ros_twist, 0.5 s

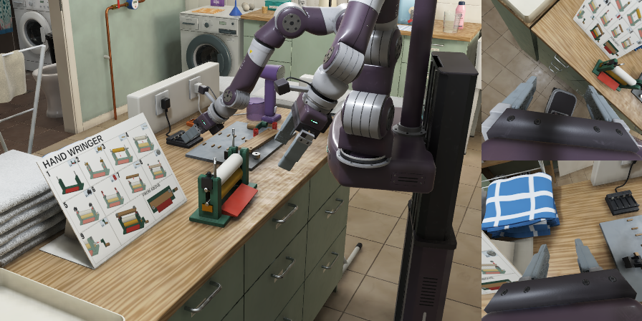R 590 -165 166, 70 -24 -67, -31 -95 2, 51. L 232 377 364, 49 -5 -87, 20 -97 16, 94. Base. Camera 111 1504 836, 17 -90 -40, -98 -19 0

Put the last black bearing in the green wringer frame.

right_twist: {linear: {x: 0.123, y: -0.205, z: -0.080}, angular: {x: -0.05, y: -0.19, z: -0.09}}
right_gripper: {position: 0.054}
left_twist: {linear: {x: 0.001, y: -0.001, z: 0.000}, angular: {x: 0.00, y: 0.00, z: 0.00}}
left_gripper: {position: 0.094}
cmd_vel: {linear: {x: 0.000, y: 0.000}, angular: {z: 0.000}}
